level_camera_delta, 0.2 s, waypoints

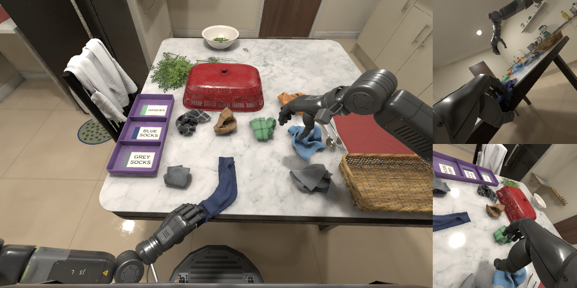R 231 436 386, 0 100 0, -57 0 82, 57, tips 15 11 124, 21 82 125, 4 83 125, -13 83 122, -27 85 109. L -64 652 171, 52 70 49, -51 71 -48, 45, tips 15 -19 125, 21 -76 125, 4 -81 125, -12 -76 122, -28 -78 109. Base. Head 0 52. Camera 644, 0 80 60, 100 0 0

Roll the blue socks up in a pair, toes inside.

R500500500500500500499t500500500i500500500m500500500r500500500l500500500 L500502502503500497505t501503500i500497500m500499500r500498500l500497500 B500499500 E499499
